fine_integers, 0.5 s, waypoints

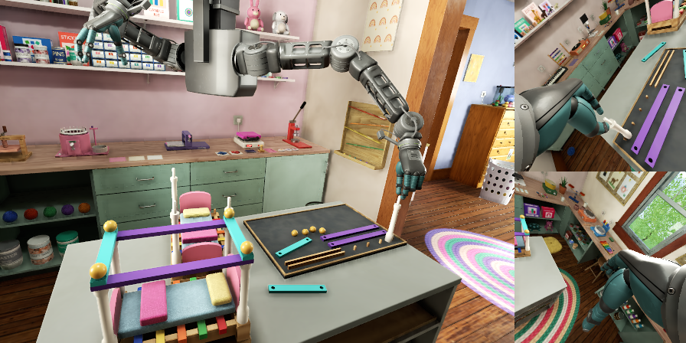R 544 49 517, 0 0 -100, 100 0 0, 96, tips 15 -12 123, 21 106 124, 4 106 125, -13 107 122. L 89 857 184, 0 0 -100, -88 -48 0, 9, tips 15 -29 125, 16 -64 126, 6 -43 74, -10 -40 66. Base. Camera 1006 909 507, -79 -51 -34, -56 82 6
54365,4892,51702,-22206,-22219,2,9600,1493,-1202,12307,2112,10564,12424,394,10632,12533,-1255,10667,12163,8938,85712,18429,27007,-15994,12,941,1539,-2928,12464,1565,-6400,12580,584,-4337,7374,-979,-4040,6592,0,0,0

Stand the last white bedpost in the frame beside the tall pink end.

54375,4898,51675,-22206,-22219,0,9600,1492,-1200,12307,2113,10562,12425,393,10631,12533,-1256,10666,12164,8967,85685,15837,27003,-15833,-17,886,1536,-2938,12464,1554,-6374,12576,622,-4297,7342,-980,-3991,6549,2,-3,-2
